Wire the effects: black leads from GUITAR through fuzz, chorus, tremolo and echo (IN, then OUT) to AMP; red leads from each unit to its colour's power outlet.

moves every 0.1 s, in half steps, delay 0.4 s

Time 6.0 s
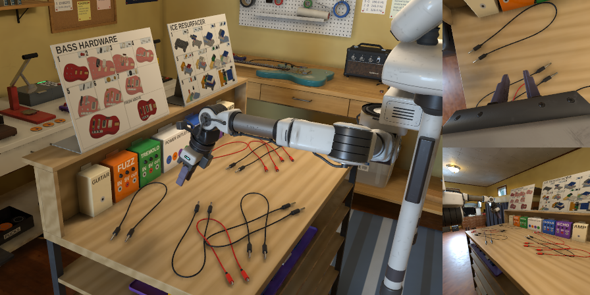C523 R475653543462591516539500592030e573594485

R452516485496432509500
R454514486496432509500
R457516485496432509500
R458518485494432509500
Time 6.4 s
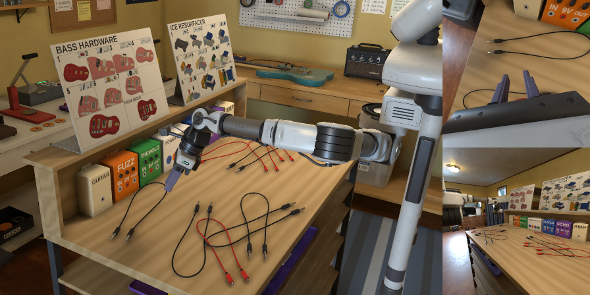C523 R464657540453588495489500599030e564596491

R458518485493432506500
R458516485493432506500
R460518486493432506500
R466526488492438503500
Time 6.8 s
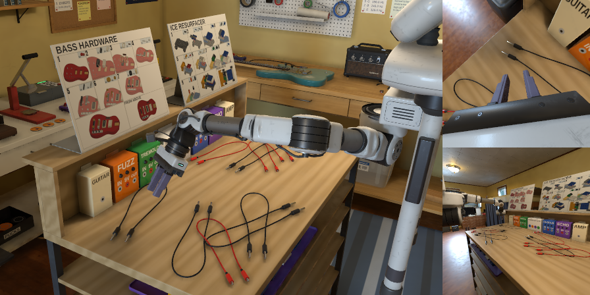C523 R454660537456585469443500582030e552596503

R471536492493448501500
R484538496496468500500
R494532498497486501500
R499520497
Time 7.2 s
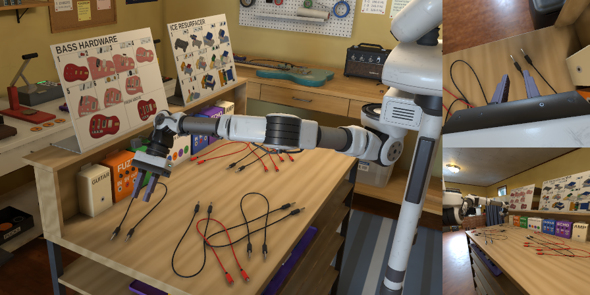C523 R445664533474581447410500544030e539603522

R500512500
hold
hold
hold
